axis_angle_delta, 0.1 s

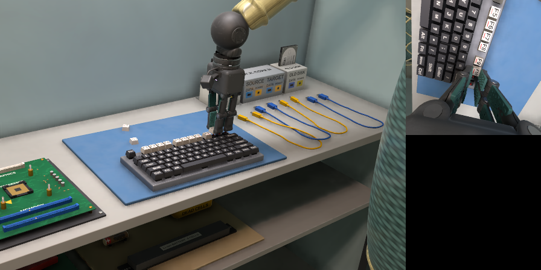R 648 -77 60, 0 0 -100, 98 -20 0, 15. Base. Camera -138 889 616, 59 -68 -43, -73 -68 8

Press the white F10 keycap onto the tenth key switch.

position: 0.0 0.0 -0.9; rotation: 0.26 -0.92 -0.29 0.1; gripper: 0.8
base: 0.0 0.0 0.0
